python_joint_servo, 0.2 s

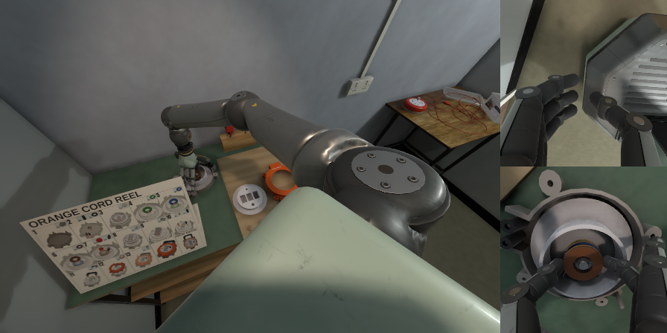R joints 78 22 -102 50 -70 4 -5, 641 -232 846, -2 3 -100, -56 83 3, 46, tips 0 -33 145, 23 84 143, 0 31 146, -23 88 141. L joints 19 25 -127 49 0 -18 -146, 121 284 435, 1 -1 -100, 1 -100 1, 13, tips 0 17 145, 23 -15 147, 0 -15 147, -23 -15 147. Torso joints 817. Base. Head -46 52. Camera 107 -54 1537, 43 -44 -79, -72 -70 0
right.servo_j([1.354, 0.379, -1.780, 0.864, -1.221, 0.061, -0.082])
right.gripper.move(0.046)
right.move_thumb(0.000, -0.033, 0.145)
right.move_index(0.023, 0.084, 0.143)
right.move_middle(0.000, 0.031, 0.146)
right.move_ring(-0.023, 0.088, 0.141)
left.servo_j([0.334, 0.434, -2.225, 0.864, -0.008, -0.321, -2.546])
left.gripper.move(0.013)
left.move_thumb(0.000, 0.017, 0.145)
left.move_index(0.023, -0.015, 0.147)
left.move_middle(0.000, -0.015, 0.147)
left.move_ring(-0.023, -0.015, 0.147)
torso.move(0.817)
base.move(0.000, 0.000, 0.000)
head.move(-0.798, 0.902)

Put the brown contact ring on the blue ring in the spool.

right.gripper.move(0.032)
right.move_thumb(0.000, -0.031, 0.145)
right.move_index(0.023, 0.086, 0.142)
right.move_middle(0.000, 0.028, 0.146)
right.move_ring(-0.023, 0.089, 0.140)
left.gripper.move(0.014)
